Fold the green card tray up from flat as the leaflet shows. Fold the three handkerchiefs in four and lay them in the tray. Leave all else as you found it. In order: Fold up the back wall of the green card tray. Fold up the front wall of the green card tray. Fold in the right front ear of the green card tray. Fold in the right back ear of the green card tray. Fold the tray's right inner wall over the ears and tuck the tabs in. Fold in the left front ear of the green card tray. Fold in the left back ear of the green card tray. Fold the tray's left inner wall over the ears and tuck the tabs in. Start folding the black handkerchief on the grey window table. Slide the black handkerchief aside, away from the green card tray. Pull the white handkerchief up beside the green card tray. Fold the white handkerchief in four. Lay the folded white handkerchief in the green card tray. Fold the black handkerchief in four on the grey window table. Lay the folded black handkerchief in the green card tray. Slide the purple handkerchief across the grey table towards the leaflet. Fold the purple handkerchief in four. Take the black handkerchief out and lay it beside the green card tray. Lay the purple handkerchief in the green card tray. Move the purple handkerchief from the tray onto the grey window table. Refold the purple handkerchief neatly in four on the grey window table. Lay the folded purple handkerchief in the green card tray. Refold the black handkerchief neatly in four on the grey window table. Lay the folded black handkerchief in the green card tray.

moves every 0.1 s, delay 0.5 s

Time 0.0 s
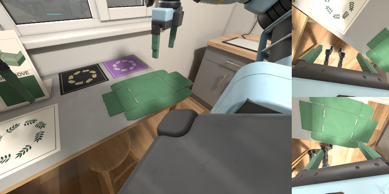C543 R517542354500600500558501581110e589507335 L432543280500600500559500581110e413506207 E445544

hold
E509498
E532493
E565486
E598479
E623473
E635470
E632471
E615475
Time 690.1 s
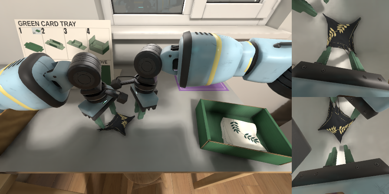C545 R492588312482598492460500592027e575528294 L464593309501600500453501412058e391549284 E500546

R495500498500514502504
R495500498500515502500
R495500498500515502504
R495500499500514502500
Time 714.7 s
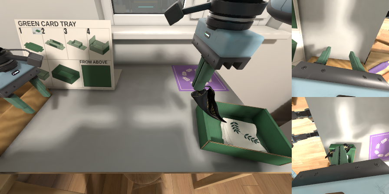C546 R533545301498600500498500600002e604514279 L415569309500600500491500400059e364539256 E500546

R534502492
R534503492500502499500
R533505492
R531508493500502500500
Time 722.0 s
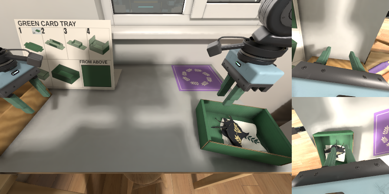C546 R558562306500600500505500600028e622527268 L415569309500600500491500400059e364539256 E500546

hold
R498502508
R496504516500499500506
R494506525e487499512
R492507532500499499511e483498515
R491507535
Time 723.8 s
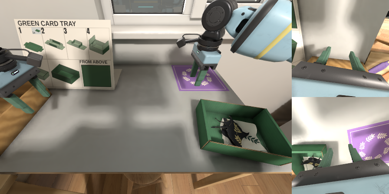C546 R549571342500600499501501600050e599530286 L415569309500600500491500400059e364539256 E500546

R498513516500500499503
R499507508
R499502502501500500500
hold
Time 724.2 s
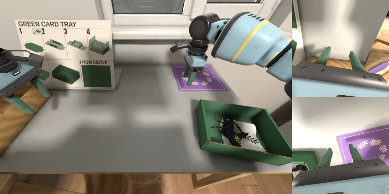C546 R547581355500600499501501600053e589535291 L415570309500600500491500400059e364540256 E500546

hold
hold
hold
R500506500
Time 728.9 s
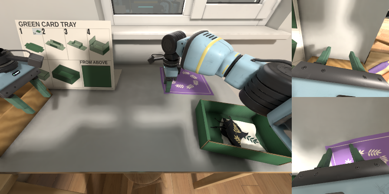C546 R526593357500600500501500600055e571542295 L415569309500600500491500400059e364540256 E500546

R479507493
R479507493
R479506493
R479506492
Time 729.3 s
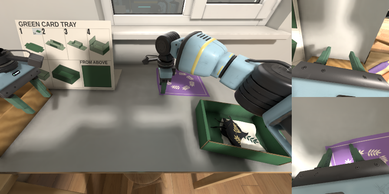C546 R520593355500600500501500600055e569543296 L415569309500600500491500400059e364540256 E500546

R479506492
R480506493
R479507493
R481506493
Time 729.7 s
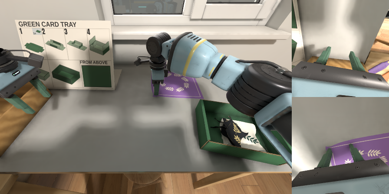C546 R511593352500600500501500600055e564543296 L415569309500600500491500400059e364540256 E500546

R485507494
R490507497
hold
hold
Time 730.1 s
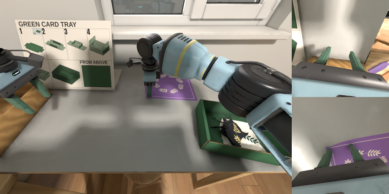C546 R504593350500600500501500600055e558543296 L415569309500600500491500400059e364540256 E500546

hold
R499506499499500500500
R499505499498500500500
R499504499497499500500
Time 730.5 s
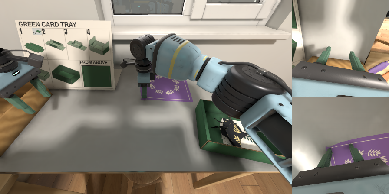C546 R498593348500600500501500600055e554543296 L415569309500600500491500400059e364540256 E500546

hold
R498504498
R495504495
R491504492
R487504488
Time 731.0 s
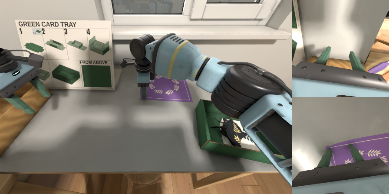C546 R498593347500600499501501600055e554543295 L415569309500600500491500400059e364540256 E500546

R485504486
R485504485
R485504486
R485504486
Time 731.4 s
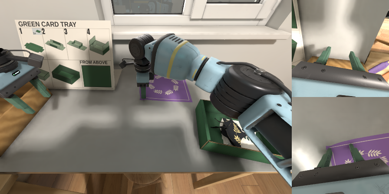C546 R496593346500600498501502600055e553543295 L415569309500600500491500400059e364540256 E500546

R486504485
R486504484
R487504484
R487504484
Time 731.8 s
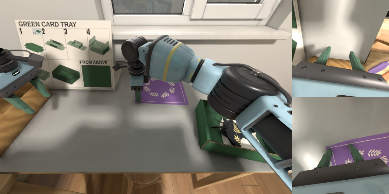C546 R491593341500600498501502600055e551544295 L415569309500600500491500400059e364540256 E500546

R488504484
R489504483
R491504482
R492504481
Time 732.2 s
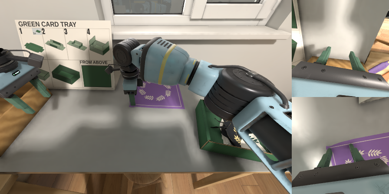C546 R485593336500600498501502600055e549544295 L415569309500600500491500400059e364540256 E500546

R492503481
R493504481
R493504480
R493503480
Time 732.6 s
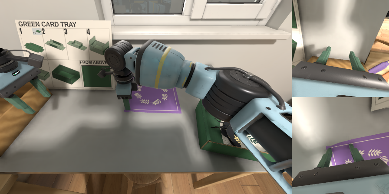C546 R480593329500600498501502600055e548545295 L415569309500600500491500400059e364540256 E500546

R494503482
R495504486
R497504491
hold
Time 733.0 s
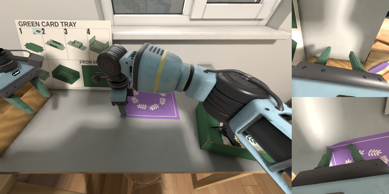C546 R477593322500600498501502600055e548546295 L415569309500600500491500400059e364540256 E500546

hold
hold
R500503495
R500503491
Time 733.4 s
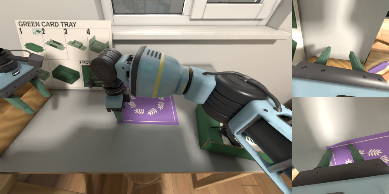C546 R475593316500600498501502600055e548547294 L415569309500600500491500400059e364540256 E500546

R499504487
R499503483
R499503481
R499503481
R499503480
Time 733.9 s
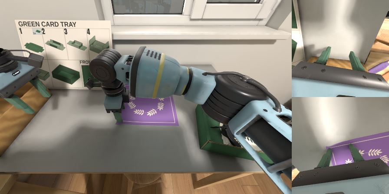C546 R475593315500600498501502600055e548547294 L415569309500600500491500400059e364540256 E500546

R499503480
R498503480
R498503480
R499503479499500500500
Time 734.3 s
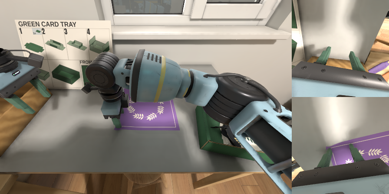C546 R475593309500600498500502600055e549548295 L415569309500600500491500400059e364540256 E500546

R499503480
R499503480498500500500
R498503480
R498503480
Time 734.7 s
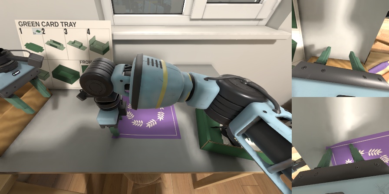C546 R474593301500600498501502600055e550549295 L415569309500600500491500400059e364540256 E500546

R499503479
R499503482
R499503486
R500503490
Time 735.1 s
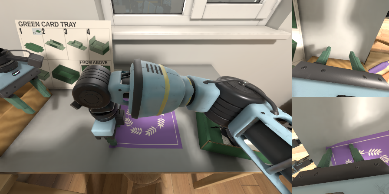C546 R474593294500600498501502600055e549550294 L415569309500600500491500400059e364540256 E500546

hold
hold
hold
R500496498e500492501
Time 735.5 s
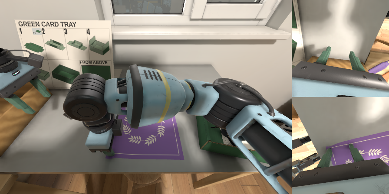C546 R473593285500600498501502600055e548551294 L415569309500600500491500400059e364540256 E500546

R501489499499500500497e501482502
R505483504e507480503
R510481509
R517485515
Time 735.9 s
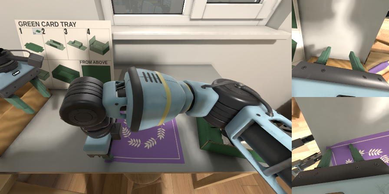C546 R473593283500600498501502600055e548552294 L415569309500600500491500400059e364540256 E500546

R522490519500500500494 L501500501500500500497
R525493521501500500500 L506502503
R526494521501500500497e526490501 L513504506499499500493
R526494521e526488500 L522505509499498500500
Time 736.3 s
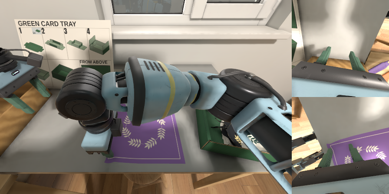C546 R474588284500600497501503600052e549545295 L415569309500600500491500400059e364539256 E500546

R525494521501500500496 L528507511500498500495
R525494521 L530508513500497500500
R525493521501500499497 L530508513500497500494e518496522
R525494521 L530507513501498501500e518496521
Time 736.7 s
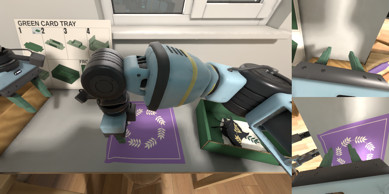C546 R484583292500600498501502600043e558543296 L416569310500600500491500400051e365539257 E500546

R525495521501500500497 L530507513501498500495e520497521
R525497521 L530508513500497500500e521501521
R525500522500500500500 L530508513500497500500
R524505522 L529509512
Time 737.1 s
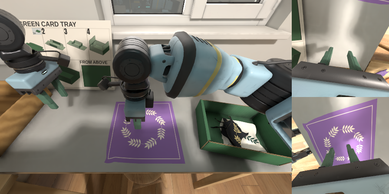C546 R495581301500600499501501600036e569540295 L428573315501600499495499400041e371541266 E500546

R524505523500500500496 L530509513500500500495
R524506522499500500500 L530510512
R524507522 L530510512
R524507522 L529510512
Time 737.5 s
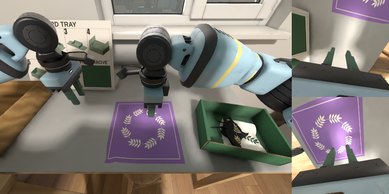C546 R506579310500600500501500600033e578539294 L441576320500600499499499400035e380539275 E500546

R523507522500500499497 L529511512499500500496e524501513
R521509520 L526513511
R518512516 L522514509
R511514510500500500500 L513516505
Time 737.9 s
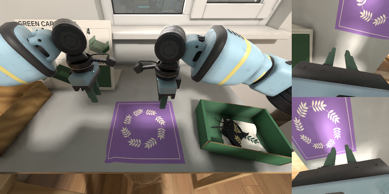C546 R516581320500600499501501600029e586541292 L455580326500600499499499400030e390541283 E500546

R504513504 L505514502
R500508500 L501509501
hold
R500500500
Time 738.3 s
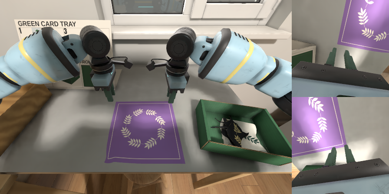C546 R525584328500600498501502600026e590543291 L465584330500600498499498400026e402542289 E500546

hold
L499500500
R500501500 L499501500
R500502500 L499503500
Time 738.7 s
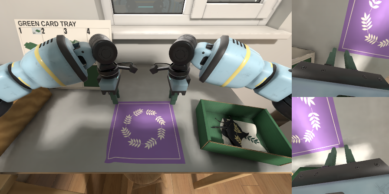C546 R528589330500600498500502600026e592545290 L469590331500600498499498400026e405545290 E500546

R500504500 L499505499
R500505501e500499500 L499506499
R500506501 L499506499500499500500
R500505501 L498506499
R500505500 L498505499
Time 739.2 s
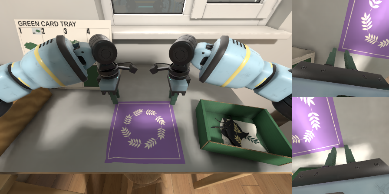C546 R528589330500600498501502600026e592545290 L469590331500600498499498400026e405545290 E500546

R499503500 L499503500
R500502500
hold
hold
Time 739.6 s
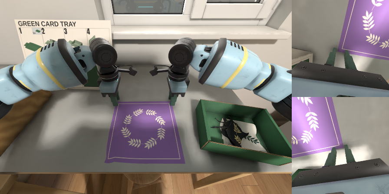C546 R528592331500600498501502600026e592546290 L469593331500600498500498400026e404546290 E500546

hold
L500501500
R500502500 L500503500
R500504500 L500504500
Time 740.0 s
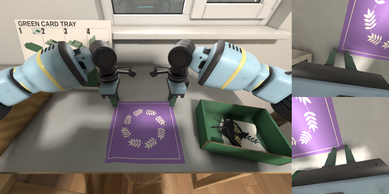C546 R528593331500600498501502600026e592547290 L468594331500600498500498400026e403547290 E500546

R500505500 L500505500
R500505500499500500500
hold
R500505500500500500497 L500504500500500500497
R500504500
R500504500500500499494 L500504500500500500494
hold
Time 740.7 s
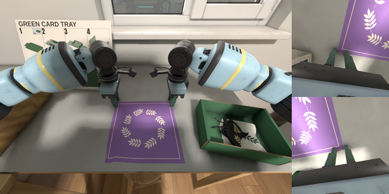C546 R528593331500600498501502600026e592547290 L468594331500600498500498400026e404547290 E500546

hold
R500504501500500500500
L500505501
hold
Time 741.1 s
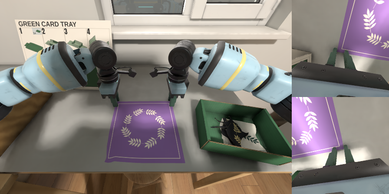C546 R528593331499600498501502600023e592547290 L468594331500600498500498400023e403547290 E500546

hold
L500504501
R500505501
hold
R500504501
L500505501
hold
hold
L500504501
hold
hold
R500505501
L500505500
R500504501
hold
L500504501
R500504501500500500496 L500504501500500500496
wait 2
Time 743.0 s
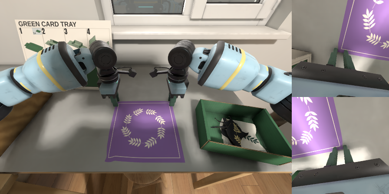C546 R528593331500600498500502600020e592547290 L468594331501600498500498400020e403547290 E500546

L499505500
R500505501500500500497 L499505500500500501497
hold
hold
R500504501 L500505501500500500500
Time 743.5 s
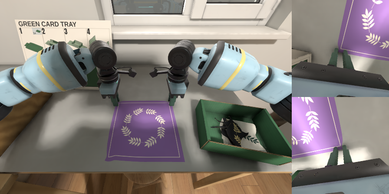C546 R528593331500600497500503600016e592547290 L468594331501600498500498400016e403547290 E500546

R500504501500500499497 L500504501500500500497
L499504501500500500506
L499505501
hold
R500505501501500500497 L499504501500500501507
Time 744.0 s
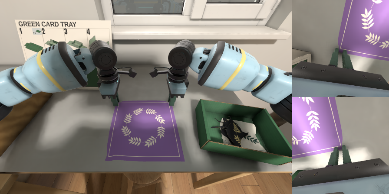C546 R527593331499600497500503600013e592547290 L468594331500600499500499400014e403547290 E500546

R500505501501500500506
R501504501 L500505501
hold
R500505501499501499497 L499505500500500500506
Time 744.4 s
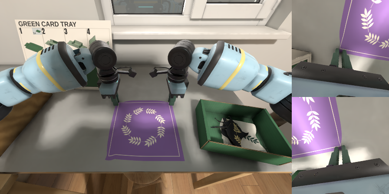C546 R527593331500600497500503600011e591547291 L468594331501600499500499400010e403547290 E500546

L499504501
R501504501500500500506
L500505500
R500505500500500500495 L500505500499500500490
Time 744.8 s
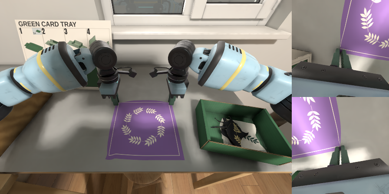C546 R527593331500600498500502600007e592547290 L468594331500600499500499400008e403547290 E500546

hold
hold
R501504501
L499504500
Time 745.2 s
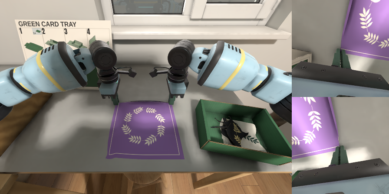C546 R528593331500600498501502600005e592547290 L468594331501600499500499400004e403547290 E500546

hold
hold
R501504500500500499500 L500505500500500501500
hold
hold
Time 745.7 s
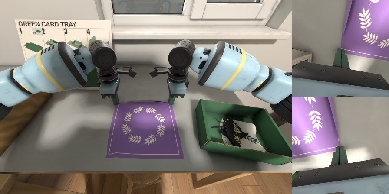C546 R527593331499600498501502600002e592547290 L468594331501600499500499400000e403548290 E500546

R500501501 L500502501
R500498501 L500498501500500500500
R500492500501500500500 L500493500501500500500
R500487499502500500500 L500488499
R500486498 L500486498
R500487497 L500487497
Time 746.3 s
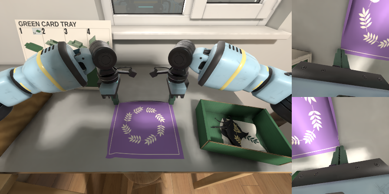C546 R527593331500600498501502600002e592547290 L468594331500600499500499400000e403547290 E500546

R500486496 L500487496
R500486496 L500487496
R500489497 L500489497
R500493498 L500492498
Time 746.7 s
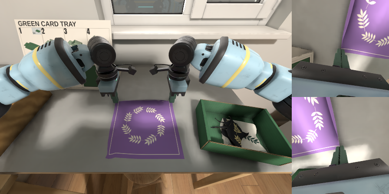C546 R527589331500600500501500600002e592546290 L468590331500600500500500400000e403546290 E500546

R500496499
hold
hold
hold
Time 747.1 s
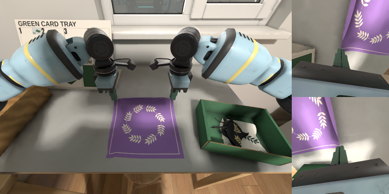C546 R527583329500600500501500600002e592543290 L468585329500600500500500400000e403544290 E500546

R500497497 L500497497
R500493493 L500492493
R500488489 L500487489
R500485486e506485497 L500485486e494490497
R500484485e507479496 L500485484e493484496
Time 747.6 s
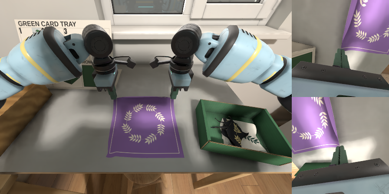C546 R527582328500600500501500600002e592542290 L468583329500600500500500400000e403543290 E500546

R500485484e507483496 L500485483e494482496
R500487482 L501486482e494486496
R500488481 L501488481
R500489481 L500490481
